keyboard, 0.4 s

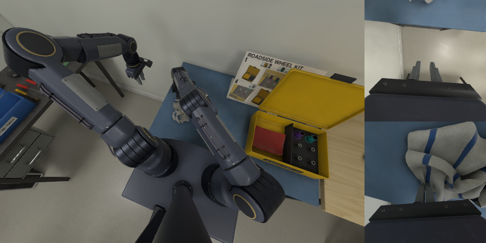R -19 772 515, 0 100 0, 11 0 -99, 3. L -238 604 517, 0 100 0, -35 0 -94, 24. Base. Head 21 67. Camera 786, 0 92 39, 100 0 0

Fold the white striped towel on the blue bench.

R> r5 L> r1 z40
